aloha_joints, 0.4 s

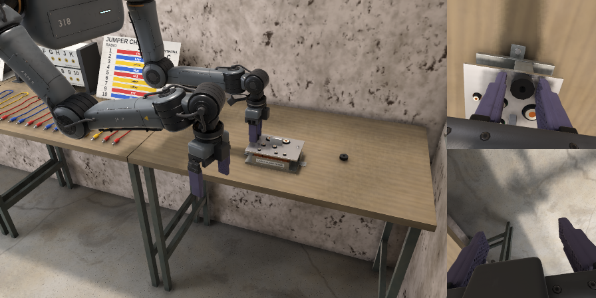R joints 29 -10 -12 78 -7 -109 23, 564 -81 219, 0 0 -100, 0 -100 0, 94. L joints 1 -1 18 95 -6 -96 1, 423 356 78, 0 0 -100, -23 97 0, 39. Torso joints 707. Base. Camera 1020 -637 775, -50 67 -55, 81 59 -3
[0.019, -0.010, 0.316, 1.657, -0.106, -1.672, 0.020, 0.41, 0.504, -0.171, -0.218, 1.365, -0.128, -1.896, 0.394, 1.00, 0.707, 0.000, 0.000, 0.000]

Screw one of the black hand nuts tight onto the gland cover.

[0.013, 0.033, 0.197, 1.651, 0.300, -1.673, 0.624, 0.41, 0.504, -0.171, -0.218, 1.366, -0.128, -1.896, 0.394, 1.00, 0.707, 0.000, 0.000, 0.000]
